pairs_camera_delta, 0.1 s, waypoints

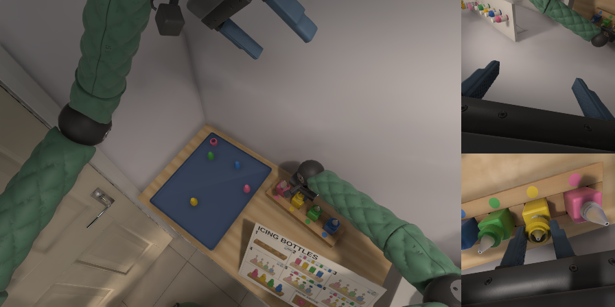R 281 166 1088, 7 49 87, -70 -60 39, 35. L 64 -157 380, 76 46 45, -44 -14 89, 110. Base. Camera 1169, -6 -49 -87

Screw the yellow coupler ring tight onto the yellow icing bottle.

R: position x=+0 y=+5 z=+8 rotation rx=+0.5 ry=+4.3 rz=+8.1 grip=-11 | L: position x=+0 y=+0 z=+0 rotation rx=+0.1 ry=+0.0 rz=+0.0 | base forward=+0 left=+1 turn_left=+0.0
